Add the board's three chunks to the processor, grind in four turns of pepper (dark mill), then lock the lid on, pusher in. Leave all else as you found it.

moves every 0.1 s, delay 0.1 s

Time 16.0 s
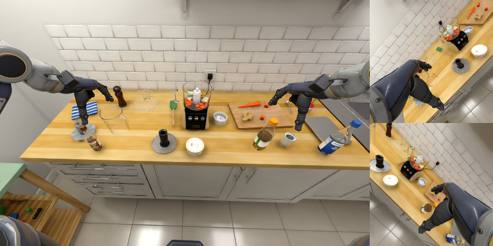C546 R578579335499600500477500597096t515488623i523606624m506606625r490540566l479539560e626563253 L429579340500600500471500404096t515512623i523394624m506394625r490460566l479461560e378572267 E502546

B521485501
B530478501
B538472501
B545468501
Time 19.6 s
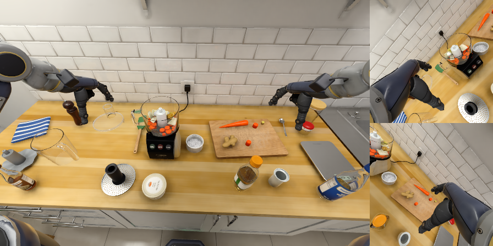C546 R579579338499600500478500597096t515488623i523606624m506606625r490540566l479539560e627563256 L430579343500600500471500404096t515512623i523394624m506394625r490460566l479461560e379572270 E502546

R500504501t500506501i500490501m500493500
R500513505500502500500t500512501i500485501m500488500
R500524511500504500500t500512501i501487500m500488500
R501536516500506500500t500513500i501489500m500488500
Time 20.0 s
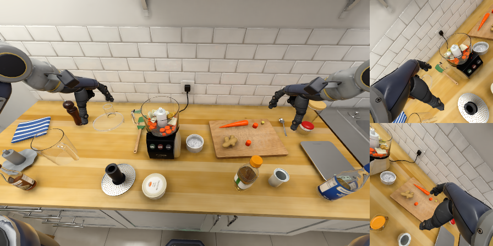C546 R580583340499600500480500598083t515497624i523593625m506597625r490540566l479539560e627565256 L430579343500600500471500404096t515512623i523394624m506394625r490460566l479461560e379572270 E502546

R501545521500508500500t500512500i500488500m500488500e496518508
R501550523500509499500t500513500i500489500m500488500e494520511
R500552524501509499500t500505500i500495500m500494500e492523513
R501553524501509500500t500504500i500498500m500495500e491524513
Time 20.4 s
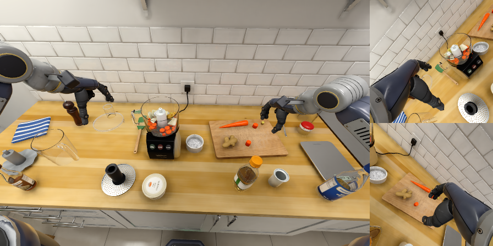C546 R582607347500600499491501600054t515512624i524579625m506582625r490540566l479539560e627576258 L432583341500600500471500404096t515512623i523394624m506394625r490460566l479461560e381576268 E502546

R501552524501508500500t500503500m500496500e489523514
R501549522501508499500t500501500i500498500m500499500e488522515
R501542519501507499500t500510499i499494499m500495499r500501498l500500498
R501531514501506500500t500502500i500499500m500499500r500501500l500500499
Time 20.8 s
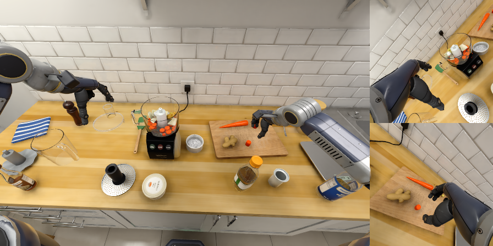C546 R582631358500600500504500600046t515516624i524576625m506578625r490540566l479539559e622588264 L432583341500600500471500404096t515512623i523394624m506394625r490460566l479461560e381576268 E502546

R500520509500504500500i500502500
R500509503r500500501l500500501
Rt500498500
hold
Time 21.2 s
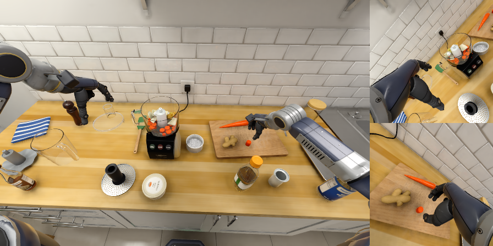C546 R580633363500600499508501600046t515517624i524578625m506577625r490540566l478539559e618587268 L430579343500600500471500404096t515512623i523394624m506394625r490460566l479461560e379572270 E502546

R500499499
hold
hold
R500499500
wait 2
